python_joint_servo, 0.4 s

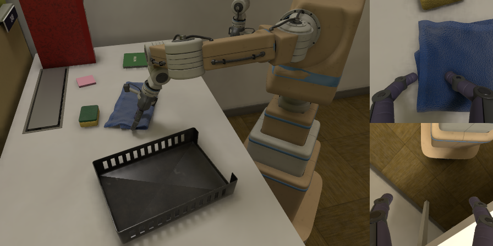R joints 99 20 -96 114 -84 3 94, 335 -154 73, 0 0 -100, 0 100 0, 126, tips 0 -74 146, 0 74 147. L joints 94 53 -110 96 -62 -26 -113, 484 432 19, 38 21 -90, 45 -90 -2, 46, tips 0 31 146, 0 -32 147. Torso joints 401. Camera -76 1031 672, 39 -67 -64, -86 -50 0
right.servo_j([1.721, 0.349, -1.671, 1.998, -1.473, 0.053, 1.646])
right.gripper.move(0.126)
right.move_thumb(0.000, -0.074, 0.146)
right.move_index(0.000, 0.074, 0.147)
left.servo_j([1.646, 0.928, -1.926, 1.676, -1.074, -0.452, -1.981])
left.gripper.move(0.046)
left.move_thumb(0.000, 0.031, 0.146)
left.move_index(0.000, -0.032, 0.147)
torso.move(0.401)

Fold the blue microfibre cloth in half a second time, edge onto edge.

right.servo_j([1.721, 0.348, -1.671, 1.995, -1.473, 0.054, 1.644])
left.servo_j([1.638, 0.911, -1.925, 1.666, -1.074, -0.453, -1.972])
left.gripper.move(0.021)
left.move_thumb(0.000, 0.018, 0.142)
left.move_index(0.000, -0.011, 0.141)
